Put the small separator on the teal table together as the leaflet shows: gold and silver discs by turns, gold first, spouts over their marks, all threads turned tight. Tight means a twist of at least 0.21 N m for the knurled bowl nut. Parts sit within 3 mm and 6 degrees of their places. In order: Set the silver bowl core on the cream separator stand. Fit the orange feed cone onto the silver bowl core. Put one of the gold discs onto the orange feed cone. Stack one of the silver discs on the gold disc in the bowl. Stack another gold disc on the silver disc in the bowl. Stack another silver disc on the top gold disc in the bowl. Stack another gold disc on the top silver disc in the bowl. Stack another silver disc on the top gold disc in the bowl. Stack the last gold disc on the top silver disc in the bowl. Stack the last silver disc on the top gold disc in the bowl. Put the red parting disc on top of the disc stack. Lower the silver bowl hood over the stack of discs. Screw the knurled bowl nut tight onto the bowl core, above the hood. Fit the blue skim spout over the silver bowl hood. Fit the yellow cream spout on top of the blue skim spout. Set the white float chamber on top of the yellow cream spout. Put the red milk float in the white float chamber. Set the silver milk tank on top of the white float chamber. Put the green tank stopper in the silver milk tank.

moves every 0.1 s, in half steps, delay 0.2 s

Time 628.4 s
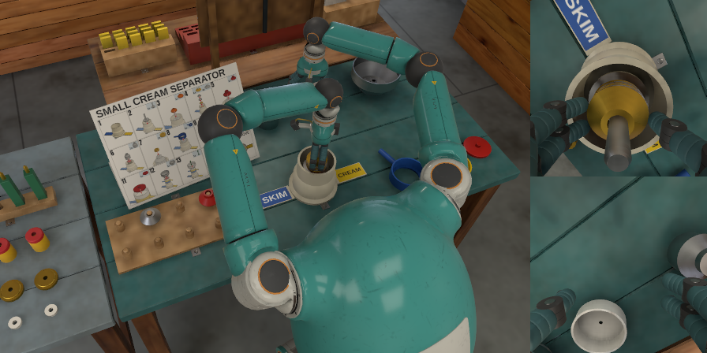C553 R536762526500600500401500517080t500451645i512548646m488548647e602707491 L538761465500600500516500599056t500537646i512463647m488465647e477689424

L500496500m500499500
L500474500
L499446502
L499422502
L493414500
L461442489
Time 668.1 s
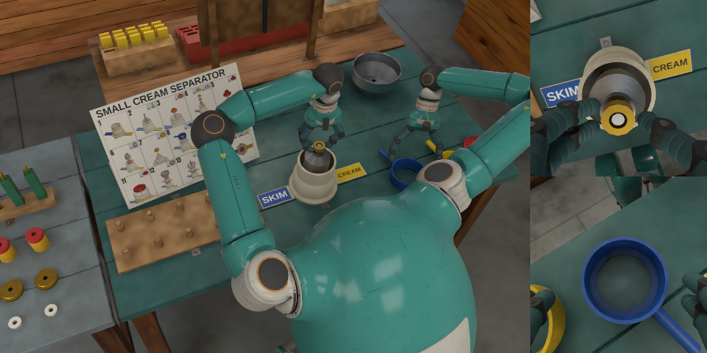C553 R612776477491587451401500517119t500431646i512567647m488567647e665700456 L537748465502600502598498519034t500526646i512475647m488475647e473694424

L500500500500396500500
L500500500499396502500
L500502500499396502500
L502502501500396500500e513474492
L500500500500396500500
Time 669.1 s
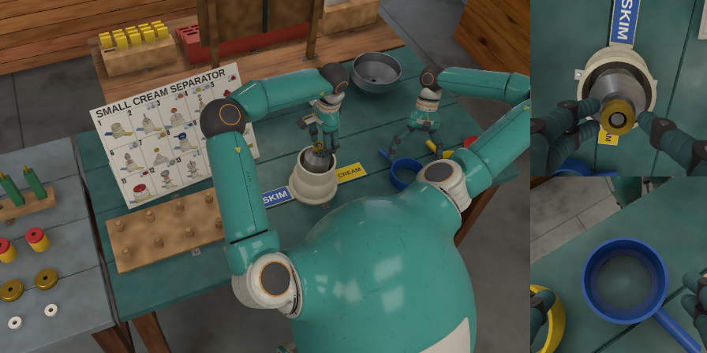C553 R612776477491587451401500517119t500431646i512567647m488567647e665700456 L537749465497600502453497588034t500526646i512475647m488475647e479682421

L500500500500404500500
L498500499500440500500
L498500499500480500500
hold
hold
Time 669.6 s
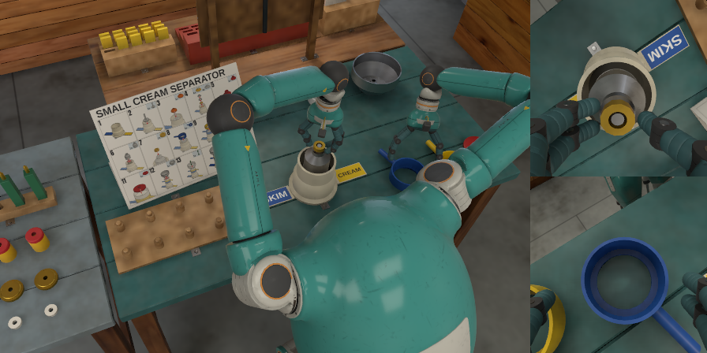C553 R612776477491587451401500517119t500431646i512567647m488567647e665700456 L537749465497600499403497523034t500526646i512475647m488475647e483677419

Lt500496500i500504500m500504500
Lt500490500i500510500m500505500
Lt500495500i500505500m500505500
Lt500499500i500505500m500505500
Lt500498499i500502499m500501499
Lt500489497i500508498m500506498
Lt500481493i500513495m500511496
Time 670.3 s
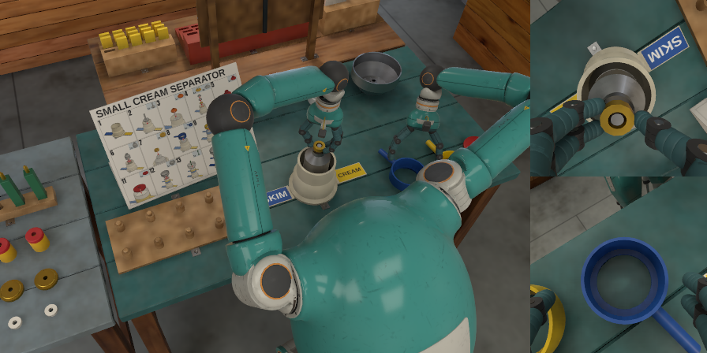C553 R612776477491587451401500517119t500431646i512567647m488567647e665700456 L537748465497600499403497523026t500522646i512480647m488480647e483676419

Lt500476489i500518493m500516494
L502500501500506500500t500478490
L502500501500544500500
L502500501501584498500
L502500501501602498500
L501500498500604500500
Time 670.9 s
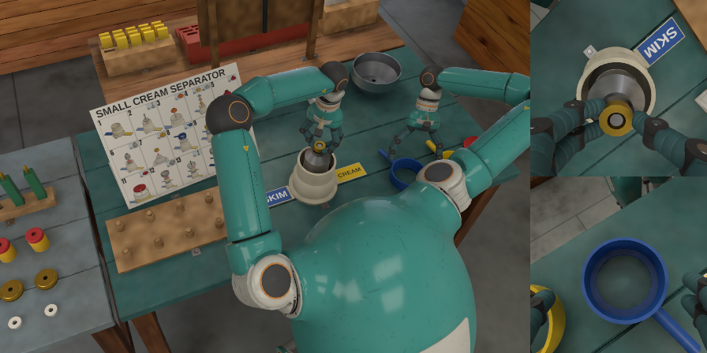C553 R612776477491587451401500517119t500431646i512567647m488567647e665700456 L537749465496600499410497544022t500519645i512481647m488481646e483677419

L501500498500604500500e489514505
L501498498500604500500
L501498498501604498500
L501498498501604498500
L500498500500606500500
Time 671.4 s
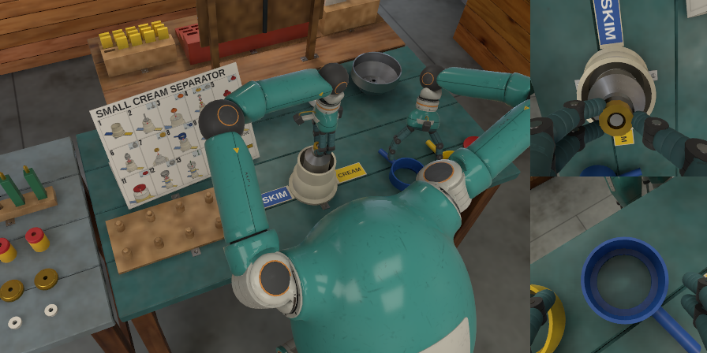C553 R612776477491587451401500517119t500431646i512567647m488567647e665700456 L537749465497600502477497597022t500519645i512481647m488481646e479683421

L500498500500604500500
L501498498501604498500
L498498499501604498500
L498498499500604500500
L500498500500604500500e496516505
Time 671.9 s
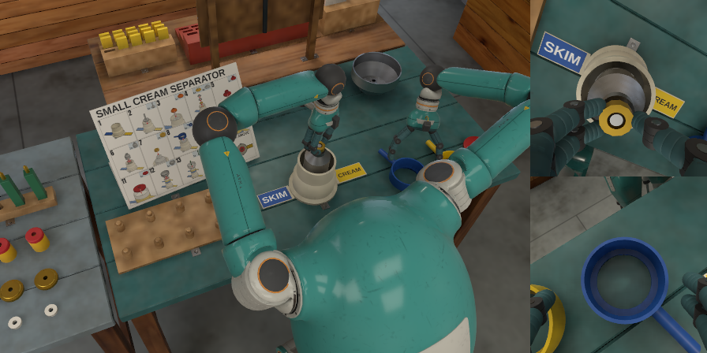C553 R612776477491587451401500517119t500431646i512567647m488567647e665700456 L538749465501600503575497566022t500519645i512481647m488481646e475690423

L500498500501606498500
L498498499501604498500
L498498499501606498500
L500498500500604500500
L500498500500604500500
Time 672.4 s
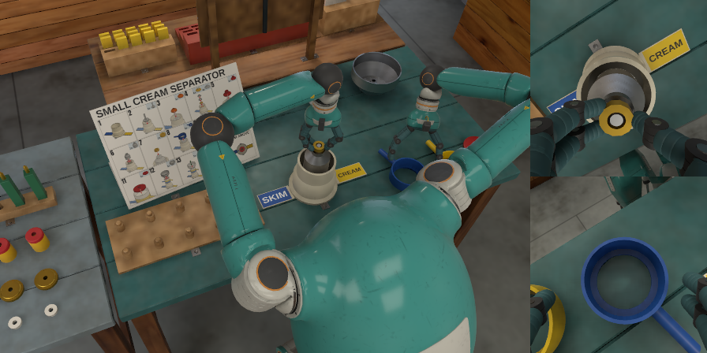C553 R612776477491587451401500517119t500431646i512567647m488567647e665699456 L537749465503600501596497473022t500519645i512481647m488481646e473696425

L500498500501606498500
L499498502501604498500e500512503
L499498502500606500500
L500498500500606500500t500481492i500517494m500514495
L500498500501604498500t500480492m500515495
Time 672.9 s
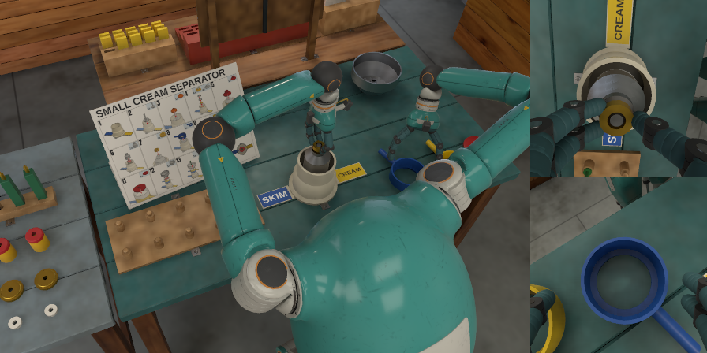C553 R612776477491587451401500517119t500431646i512567647m488567647e665700456 L537749465503600498531497405022t500520645i512481647m488481646e473701426

L499498502501606498500
L500498500500598500500
L500498500500560500500
hold
Lt500485494i500513495m500510496
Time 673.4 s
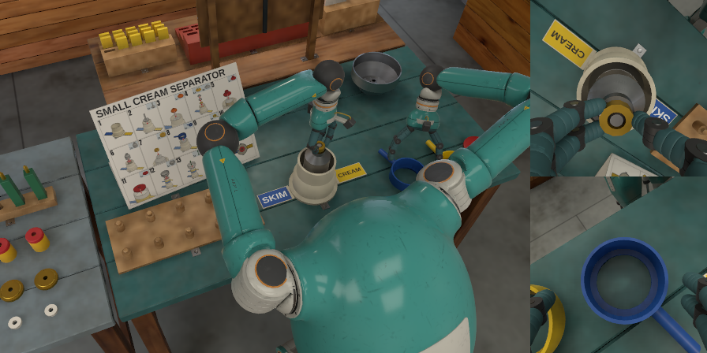C553 R612776477491587451401500517119t500431646i512567647m488567647e665700456 L537749465500600496442497418022t500520645i512481647m488481646e475705428

hold
hold
Lm500511497
L500496500
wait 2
L500496500t500488496i500510497m500508497
L500494500t500496499i500504499m500503499
L500496500t500501500i500499500m500499500
L500498500500494500500t500502500i500498500m500498500
L500498500500456500500t500503500i500497500m500497500
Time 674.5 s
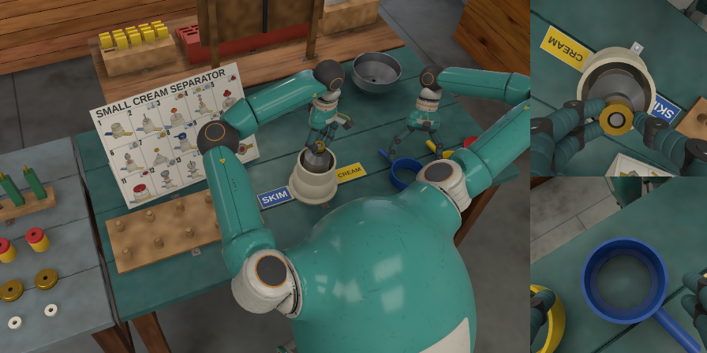C553 R612776477491587451401500517119t500431646i512567647m488567647e665700456 L537749465500600496440497420024t500521646i512480647m488480647e475705428

L500500500499416502500t500503500i500496500m500496500e498484496
L501502498499400502500t500504499
L501500498500396500500
L500500500500394500500t500501500
L500500500500394500500
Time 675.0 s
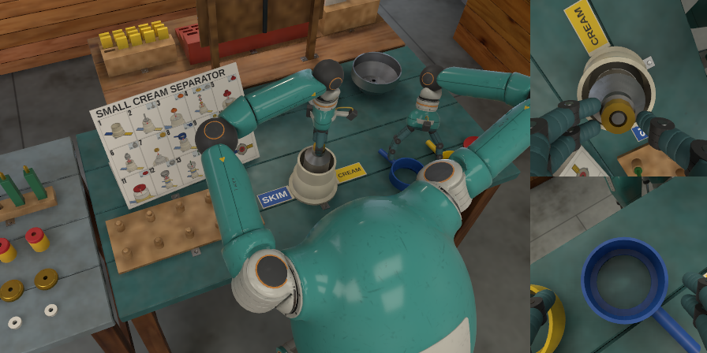C553 R612776477491587451401500517119t500431646i512567647m488567647e665699456 L537749465502600497497497400033t500526646i512475647m488475647e474703427

L501500498500394500500
L501500498500396500500
L500500500500394500500e497476493
L500500500500394500500
L502500501498396499500
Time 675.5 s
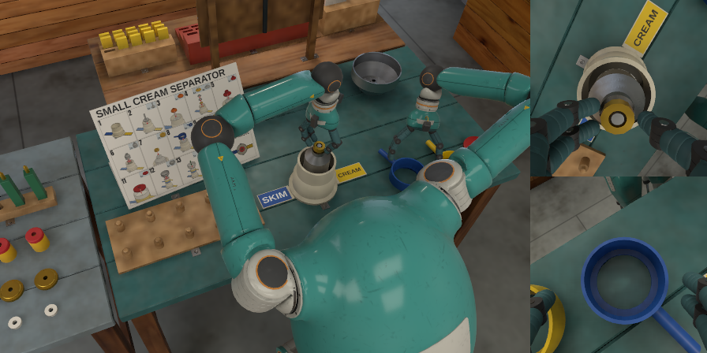C553 R612776477491587451401500517119t500431646i512567647m488567647e665699456 L537749465503600500576498435034t500526646i512475647m488475647e473699426

L502500501498394499500
L500500500499394502500
L500500500499394502500
L500500500500394500500e507470490
L500500500500396500500
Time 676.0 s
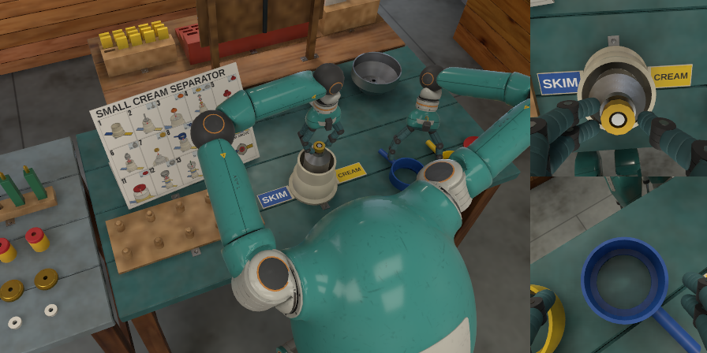C553 R612776477491587451401500517119t500431646i512567647m488567647e665699456 L537749465501600503592498539034t500526646i512475647m488475647e473694424

L500500500500394500500
L500498503500394500500
L499500502499394502500
L500500500499394502500
L500500500500394500500
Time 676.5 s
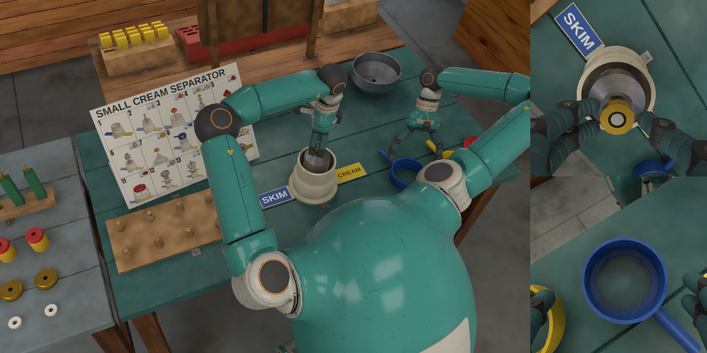C553 R612776477491587451401500517119t500431646i512567647m488567647e665700456 L537748465499600503518497598034t500526646i512475647m488475647e476687422

L500500500500394500500e519472491
L500500500500394500500
L500500500500394500500
L499500502499396502500
L499500502499402502500
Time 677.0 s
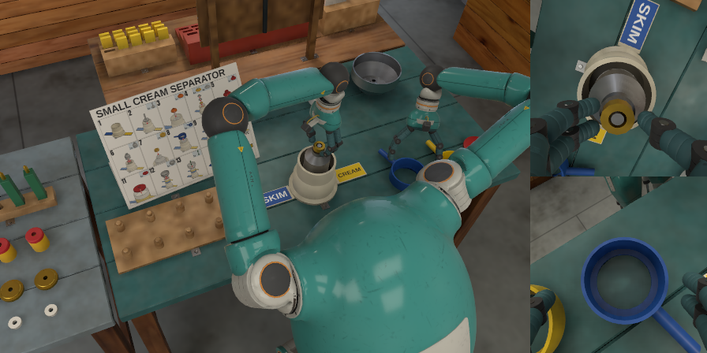C553 R612776477491587451401500517119t500431646i512567647m488567647e665700456 L537749465497600501427497568034t500526646i512475647m488475647e480680420

L500500500500438500500
hold
L498500499500496500500
hold
hold
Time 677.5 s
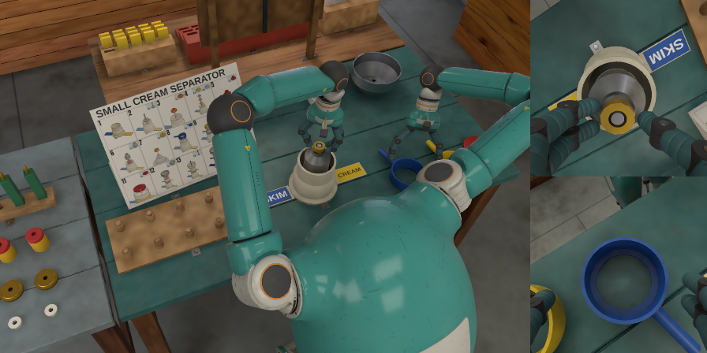C553 R612776477491587451401500517119t500431646i512567647m488567647e665700456 L537749465497600499402497518034t500526646i512475647m488475647e483676419

hold
hold
hold
L500502500
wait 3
Lt500494500i500506500m500505500
hold
Lt500494500i500506500m500505500
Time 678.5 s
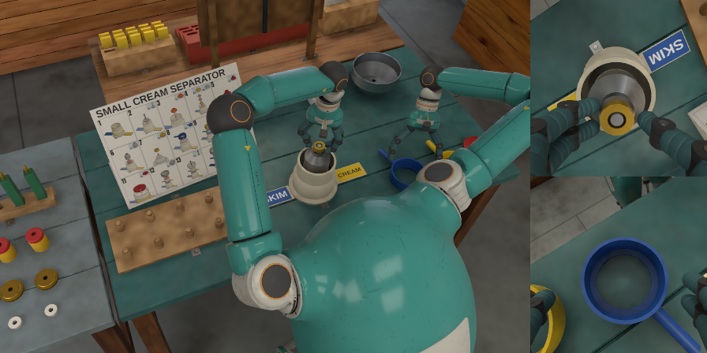C553 R612776477491587451401500517119t500431646i512567647m488567647e665700456 L537749465497600499402497518034t500526646i512475647m488475647e483676419

Lt500499500m500505500
Lt500498499i500503499m500501500
Lt500490496i500508497m500506498
Lt500481493i500514495m500512496
Lt500477490i500518493m500516494
L500500500500524500500
L502498501500566500500i500518493m500516494
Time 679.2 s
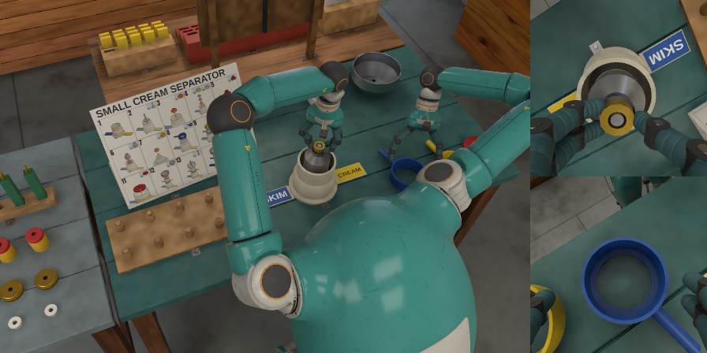C553 R612776477491587451401500517119t500431646i512567647m488567647e665700456 L537749465497600499402497518023t500521645i512480647m488480647e483676419

L502498501500596500500
L501498498501606498500
L501498498501606498500
L501498498500604500500
L503498500500606500500e490520507
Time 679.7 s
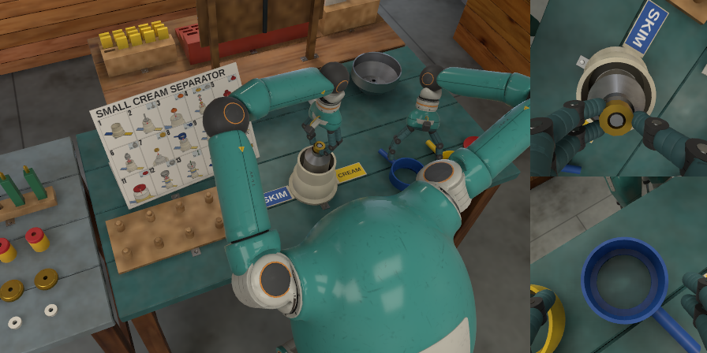C553 R612776477491587451401500517119t500431646i512567647m488567647e665700456 L537749465497600501431497572022t500520645i512480647m488481646e480681420

L501498498500606500500
L501498498501606498500
L500498500501606498500
L500498500500606500500
L501498498500606500500e490516503
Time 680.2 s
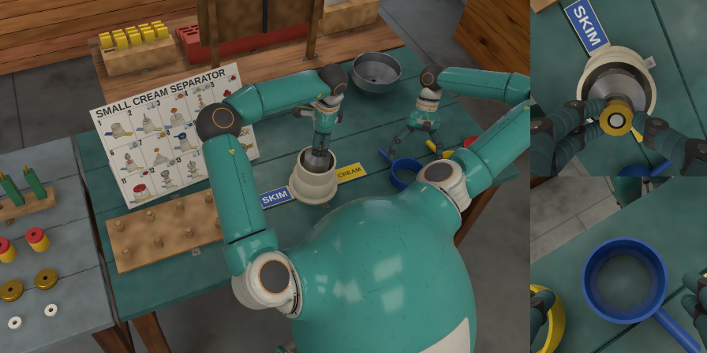C553 R612776477491587451401500517119t500431646i512567647m488567647e665700456 L537749465499600503523497597022t500520645i512480647m488481646e476687422

L501498498501606498500
L498498499501606498500
L498498499500606500500
L498498499500606500500
L500498500501606498500
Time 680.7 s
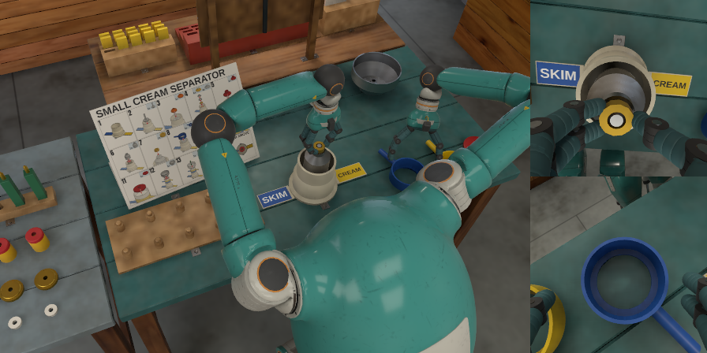C553 R612776477491587451401500517119t500431646i512567647m488567647e665700456 L538749465502600503594497534022t500520645i512480647m488481646e473693424

L500498500501606498500
L500498500501606498500e504510505
L500498500500606500500
L500498500500604500500
L499498502501604498500
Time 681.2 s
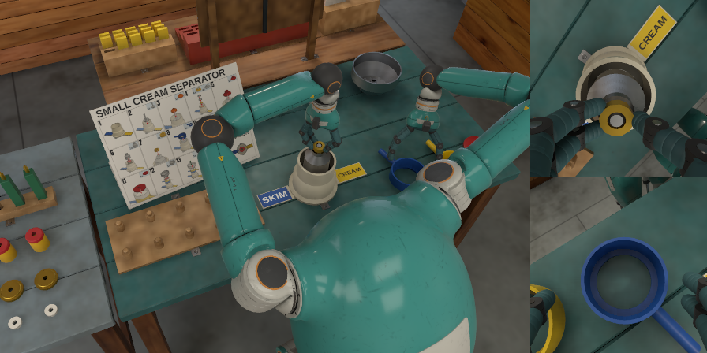C553 R612776477491587451401500517119t500431646i512567647m488567647e665699456 L537749465503600500579497439022t500520645i512480647m488481646e473699426

L499498502501608498500
L500498500500606500500
L500498500500604500500
L500498500500606500500
L500498500500584500500
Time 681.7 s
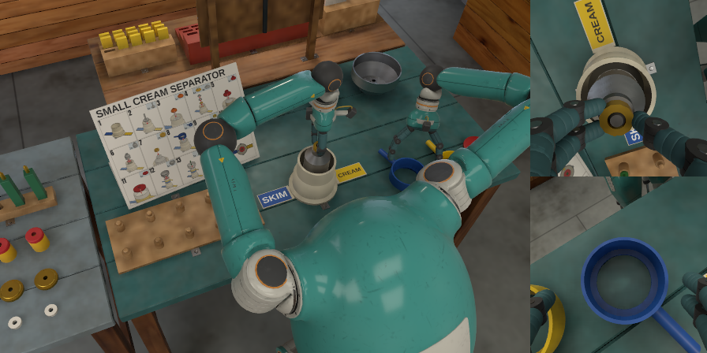C553 R612776477491587451401500517119t500431646i512567647m488567647e665699456 L537749465502600497502497400022t500520645i512480647m488481646e474704427

L502496501500538500500
hold
hold
L500496500t500484494i500513496m500512496
Lt500494499i500505499m500504499
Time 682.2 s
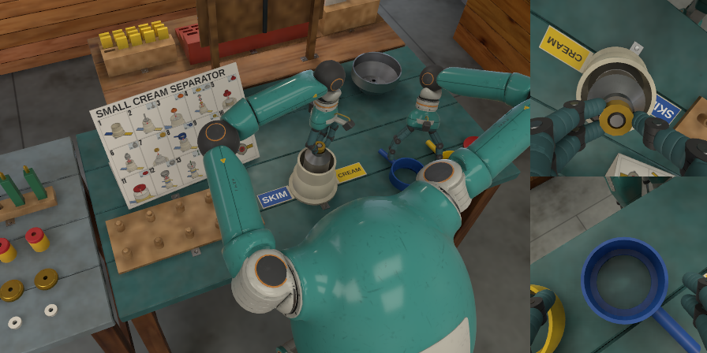C553 R612776477491587451401500517119t500431646i512567647m488567647e665699456 L537749465500600496440497420022t500520645i512480647m488481646e475706428

Lt500501500i500499500m500499500
L500498500500494500500t500502500i500498500m500498500
L500498500500456500500t500503499i500497499m500497499
L500500500500416500500t500503500i500496500m500496500
L500502500500398500500t500503500i500496500e492484494
L501502498500392500500
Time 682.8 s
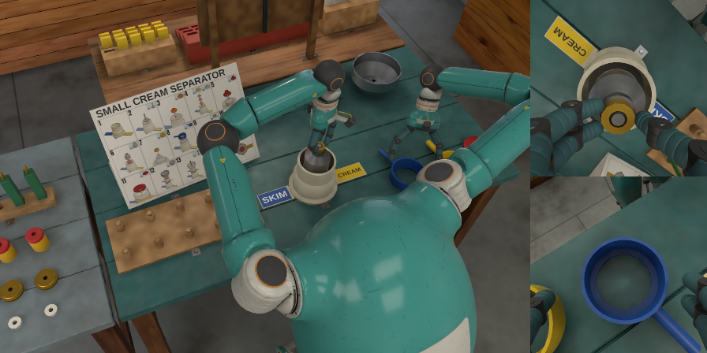C553 R612776477491587451401500517119t500431646i512567647m488567647e665699456 L537749465501600497459497409029t500524646i512478647m488478646e475705428

L501500498500392500500
L500498500498392499500m500499500
L500500500498392499500
L500500500499394502500
L500500500499394502500
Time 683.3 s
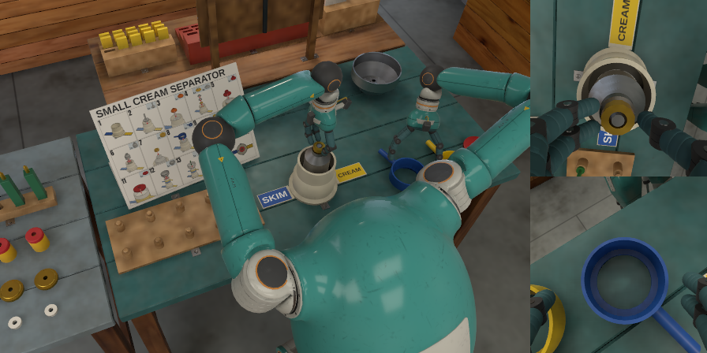C553 R612776477491587451401500517119t500431646i512567647m488567647e665700456 L537749465504600499556497417034t500526646i512474647m488475647e473701426

L500500500500392500500
L500500500500392500500e497476490
L500500500500392500500
L502500501500392500500
L503500500500392500500
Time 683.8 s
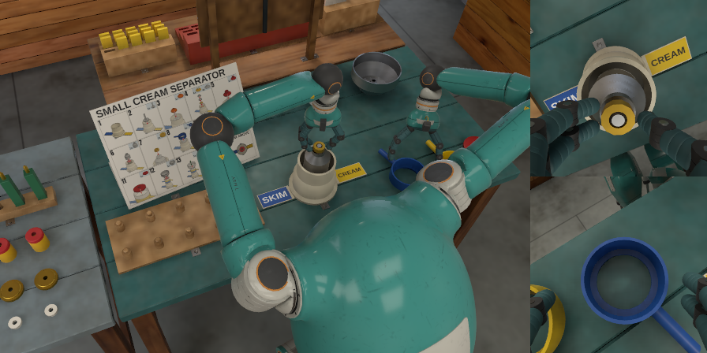C553 R612776477491587451401500517119t500431646i512567647m488567647e665700456 L537749465503600502600497503034t500526646i512474647m488475647e473696425

L500500500498392499500
L500500500500394500500e509472491
L499500502499392502500
L500500500499394502500
L500502500500394500500
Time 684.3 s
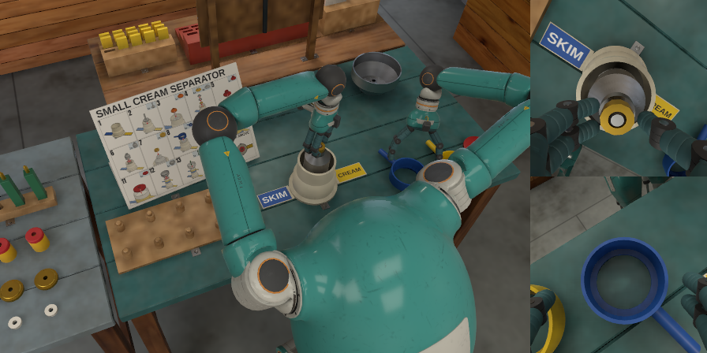C553 R612776477491587451401500517119t500431646i512567647m488567647e665700456 L537749465500600504550497587034t500526646i512474647m488475647e475690423

L499500502500394500500
L500498500500394500500e516474492
L500500500500394500500
L500500500500392500500
L499500502500394500500
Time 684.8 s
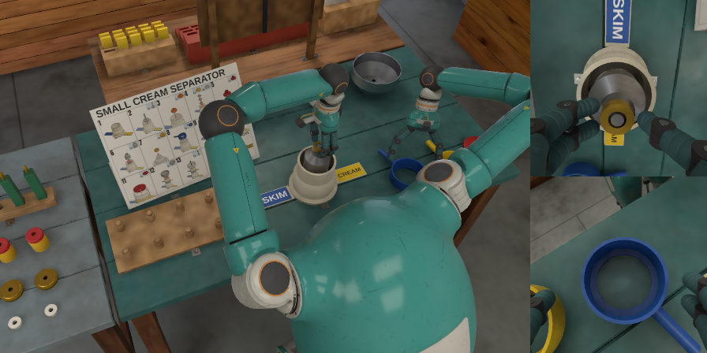C553 R612776477491587451401500517119t500431646i512567647m488567647e665700456 L537749465497600502462497593034t500526646i512474647m488475647e479683421

L497500500499392502500
L498500499498400499500e515474489
L500500500500438500500
L500500500500478500500
hold
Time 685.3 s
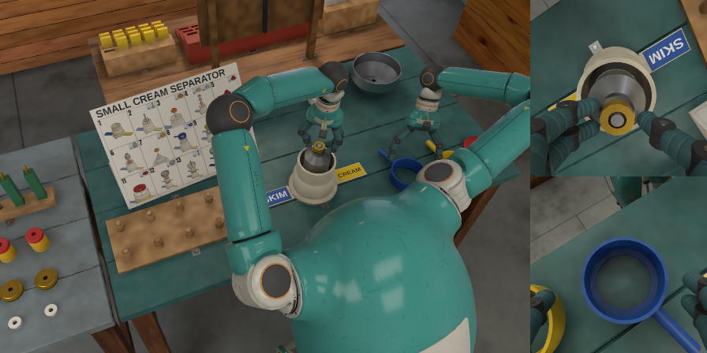C553 R612776477491587451401500517119t500431646i512567647m488567647e665700456 L537749465497600499401497513035t500526646i512474647m488475647e483677419

hold
Lt500495500i500505500m500504500
Lt500494500i500511500m500510500
Lt500494500i500506500m500505500
Lt500499500i500506500m500505500
Lt500494498i500504498m500503499
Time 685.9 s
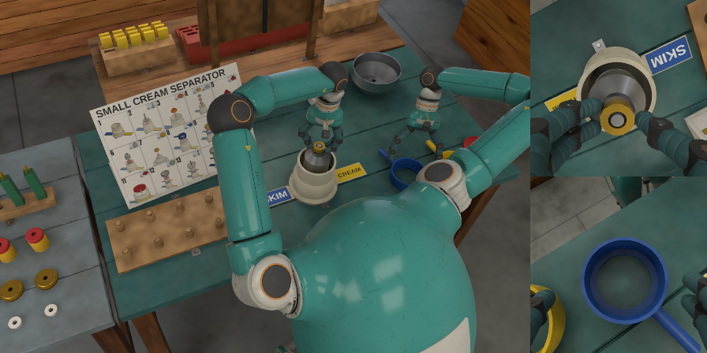C553 R612776477491587451401500517119t500431646i512567647m488567647e665700456 L537749465497600498400497509027t500523646i512479647m488478647e483676419

Lt500486495i500511496m500510497
Lt500479491i500516494m500515494
Lt500478490i500517493m500516493
L500498500500508500500t500478491i500518493m500517494
L500498500500544500500m500516494
L502498501500584500500
L502498501501604498500
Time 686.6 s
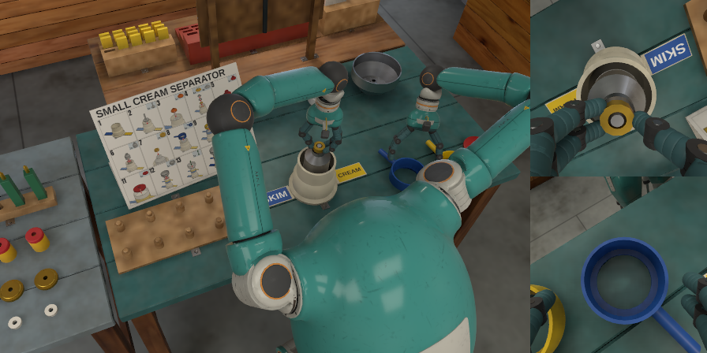C553 R612776477491587451401500517119t500431646i512567647m488567647e665700456 L537749465497600499401497516022t500520645i512481647m488481646e483676419

L500498500501608498500
L500498500500608500500
L501498498502608501500
L501498498503608500500
L500498500501606498500
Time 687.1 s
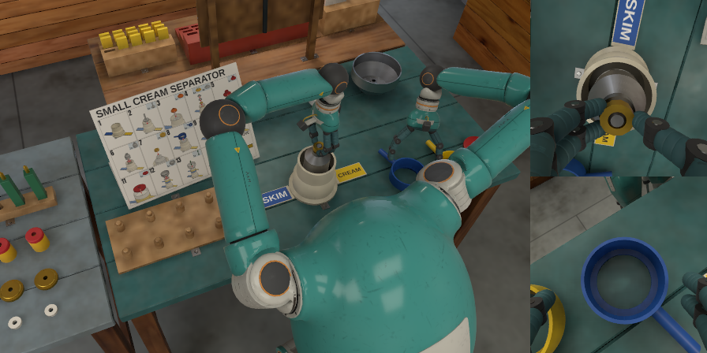C553 R612776477491587451401500517119t500431646i512567647m488567647e665700456 L537749465497600501458497591022t500520645i512481647m488481646e479683421

L500498500500608500500e489518505
L501498498500606500500
L501498498500606500500
L500498500501608498500
L500498500501608498500
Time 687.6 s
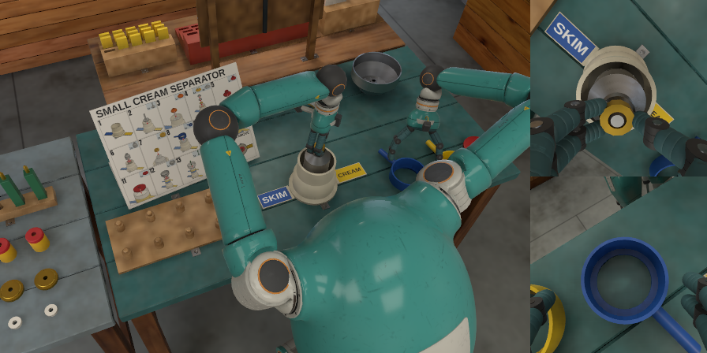C553 R612776477491587451401500517119t500431646i512567647m488567647e665700456 L537749465500600503554497584022t500520645i512481647m488481646e475689423

L498498499500608500500
L500498500500608500500
L500498500501608498500e495516504
L498498499501606498500
L500498500501608498500
